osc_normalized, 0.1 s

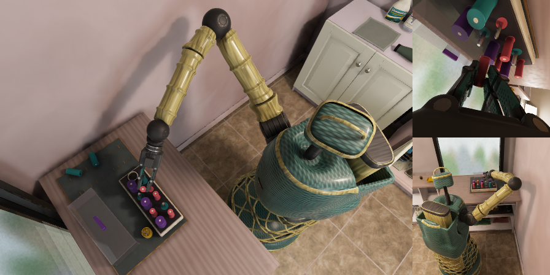R 697 -77 186, 42 63 -65, -88 45 -14, 22. Base. Camera 571 294 1212, -14 -45 -88, -97 25 3

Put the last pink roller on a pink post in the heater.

[-0.018, -0.031, 0.005, 0.073, -0.024, -0.079, 0.75, 0.000, 0.000, 0.000]
